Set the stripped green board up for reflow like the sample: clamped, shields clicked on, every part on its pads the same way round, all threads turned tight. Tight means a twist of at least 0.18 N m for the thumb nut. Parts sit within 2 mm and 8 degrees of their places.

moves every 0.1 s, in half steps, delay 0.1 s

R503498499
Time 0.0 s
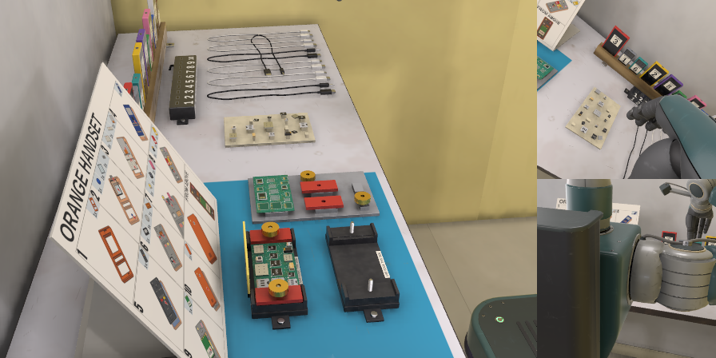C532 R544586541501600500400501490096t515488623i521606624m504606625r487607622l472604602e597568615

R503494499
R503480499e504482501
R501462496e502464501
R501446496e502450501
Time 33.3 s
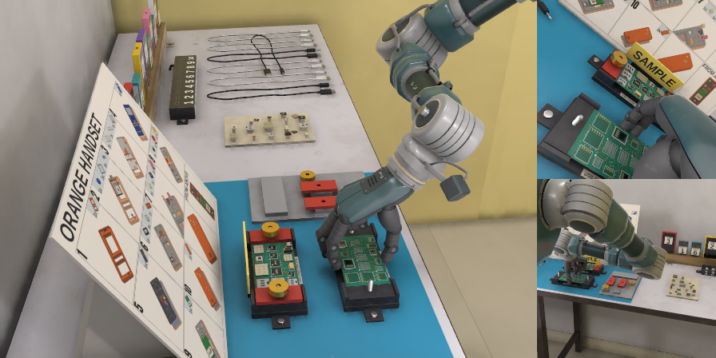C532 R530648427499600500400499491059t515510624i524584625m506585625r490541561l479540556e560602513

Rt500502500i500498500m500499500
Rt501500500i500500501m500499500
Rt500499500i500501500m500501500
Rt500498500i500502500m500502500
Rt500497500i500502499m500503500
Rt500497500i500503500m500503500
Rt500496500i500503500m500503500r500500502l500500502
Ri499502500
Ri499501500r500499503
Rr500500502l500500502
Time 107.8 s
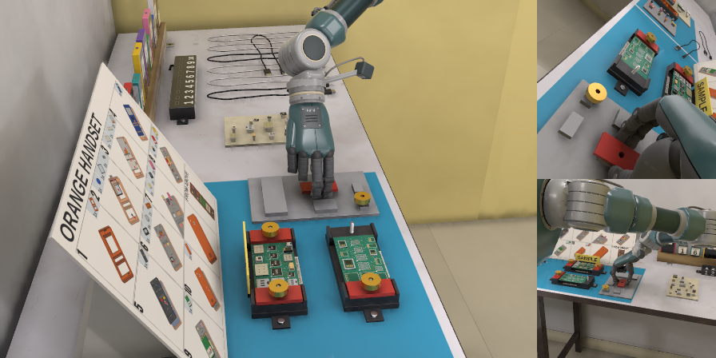C532 R518648476500600500508500400025t515526625i524566625m506567625r490540565l479539559e566567552

R503496499r500500497l501500497
R503486499r500500497
R503478499t500506499l500501498
R503482499r500501498l500501498
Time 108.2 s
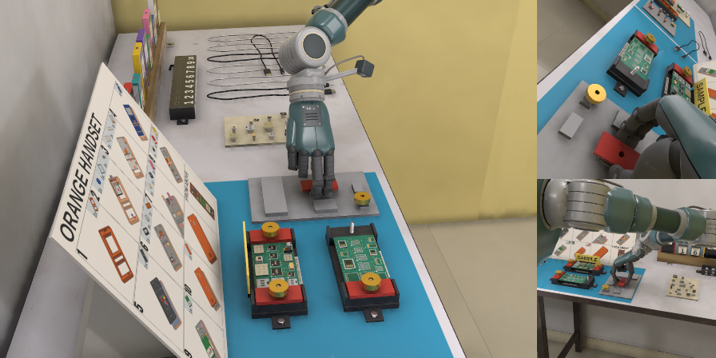C532 R518647477500600500508500400025t515527624i524566625m506567625r490540562l479540555e566567552

R503492499
hold
Rr500501498
hold
R501486496
R501466496
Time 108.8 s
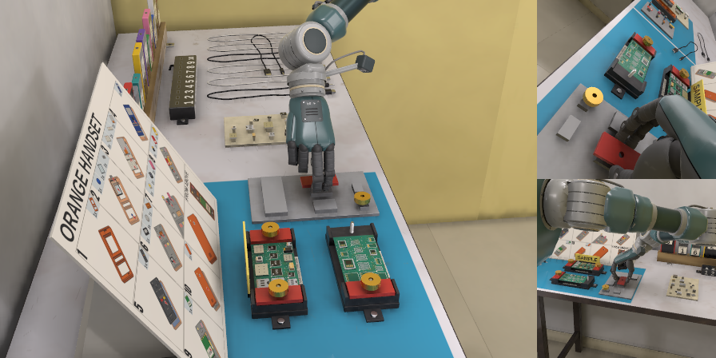C532 R518646477500600500508500400025t515527624i524566625m506567625r490541559l479541554e567566553

R508450480
R519448447e484480491
R529460410e468484477
R536480383e452494457
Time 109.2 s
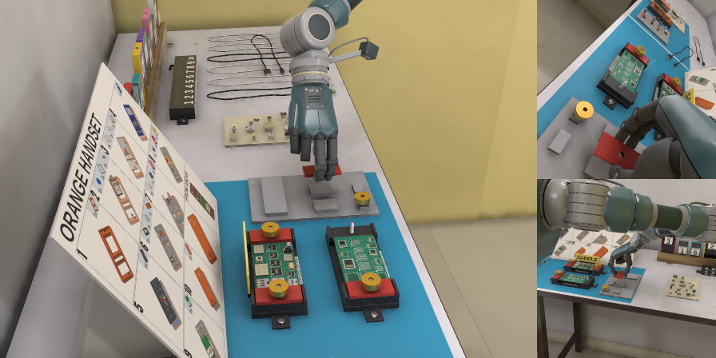C532 R519638473500600500508500400025t515527624i524566625m506567625r490542559l479541554e566563553

R540496378e448504447
R538506388500498500500
R530514415
R519526447
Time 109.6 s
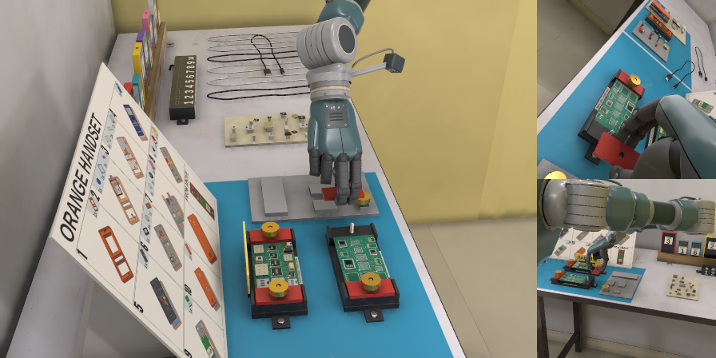C532 R526636450500600500509500400025t515527624i524566625m506567625r490542559l479541554e556563543

R510526476
R506516491
Rt502507499
R503500499
